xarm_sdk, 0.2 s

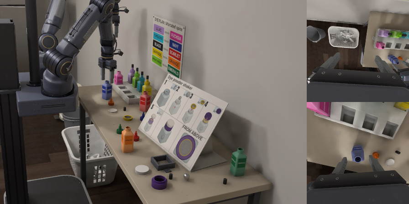R 363 32 956, 0 0 -100, 36 -93 0, 68. L 494 359 1153, 0 0 -100, 0 -100 0, 110. Base. Camera -184 -1860 1582, 38 85 -36, 92 -39 6
right.set_servo_cartesian([362.8, 32.3, 956.2, 179.8, 0.0, 21.3])
right.set_gripper_position(528)
left.set_servo_cartesian([494.0, 359.3, 1152.7, 180.0, 0.1, 0.0])
left.set_gripper_position(850)
base.move(0.0, 0.0, 0.0)

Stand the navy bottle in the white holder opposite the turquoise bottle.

right.set_servo_cartesian([362.7, 32.2, 925.7, 179.9, 0.1, 21.7])
left.set_servo_cartesian([494.0, 359.2, 1152.8, 180.0, 0.0, 0.0])
base.move(0.1, 0.1, 0.0)
